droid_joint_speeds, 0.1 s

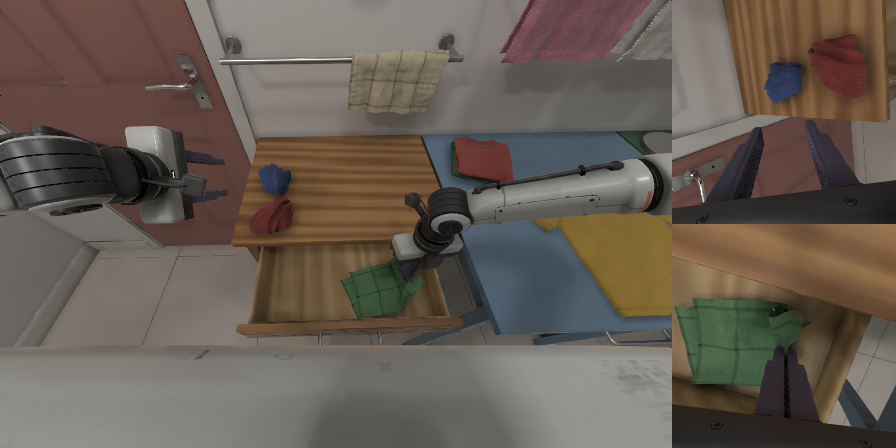R joints 90 42 -122 117 74 -62 -110, 361 -183 781, 0 0 -100, 16 -99 0, 2. L joints 93 71 -98 140 44 -69 -12, 480 244 999, 71 -5 -70, -70 -2 -71, 51. Torso joints 373. Base. Head 0 56. Camera 141 0 1330, 56 0 -83, 0 -100 0

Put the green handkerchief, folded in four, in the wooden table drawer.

[-0.01, -0.15, 0.04, 0.04, 0.01, -0.05, 0.01, 1.00, 0.00, 0.00, 0.00, 0.00, 0.00, 0.00, 0.00, 0.60, 0.000, 0.000, 0.000, 0.00, 0.00, 0.00]
